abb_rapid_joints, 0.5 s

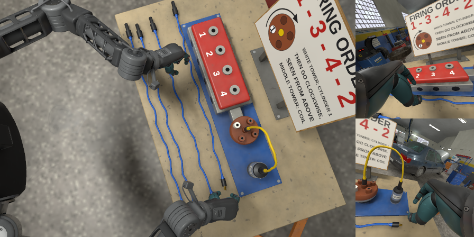R joints 68 63 -60 100 -133 68 -112, 655 -366 1024, 26 14 -96, 88 -44 17, 16, tips 15 25 124, 15 69 126, 6 44 74, -10 41 66. L joints 69 26 -63 96 26 -89 85, 658 83 1011, 26 -16 -95, -89 -43 -17, 19, tips 15 -23 124, 15 -70 126, 7 -43 74, -10 -40 66. Torso joints 297. Base. Camera 541 -216 1956, 5 14 -99, 95 -32 0
T_ROB_R: MoveAbsJ [68.0,63.3,-59.8,100.3,-133.3,67.6,-112.4], vmax, fine, tool0;
T_ROB_R: g_MoveTo 16.1;
T_ROB_R: Set_thumb [15.3,25.1,124.0];
T_ROB_R: Set_index [15.4,68.5,125.5];
T_ROB_R: Set_middle [6.3,43.9,74.1];
T_ROB_R: Set_ring [-10.2,40.6,66.0];
T_ROB_L: MoveAbsJ [68.9,26.4,-63.2,96.2,26.4,-89.3,84.8], vmax, fine, tool0;
T_ROB_L: g_MoveTo 19.0;
T_ROB_L: Set_thumb [15.1,-22.9,124.4];
T_ROB_L: Set_index [15.1,-70.4,125.8];
T_ROB_L: Set_middle [6.7,-43.4,73.7];
T_ROB_L: Set_ring [-9.9,-40.2,66.1];
Set_torso [297.5];
Set_base [0.0,0.0,0.0];

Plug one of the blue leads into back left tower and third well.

T_ROB_R: MoveAbsJ [70.4,62.6,-65.5,106.4,-139.7,79.7,-122.2], vmax, fine, tool0;
T_ROB_R: g_MoveTo 15.8;
T_ROB_R: Set_thumb [15.1,24.3,123.8];
T_ROB_R: Set_index [15.3,68.2,125.5];
T_ROB_R: Set_middle [6.2,43.9,74.0];
T_ROB_R: Set_ring [-10.2,40.3,65.5];
T_ROB_L: MoveAbsJ [71.3,35.7,-68.5,104.6,29.9,-97.2,69.7], vmax, fine, tool0;
T_ROB_L: g_MoveTo 18.4;
T_ROB_L: Set_thumb [15.4,-22.7,124.4];
T_ROB_L: Set_index [14.9,-70.1,125.8];
T_ROB_L: Set_middle [6.6,-43.5,73.9];
T_ROB_L: Set_ring [-9.9,-40.4,65.9];
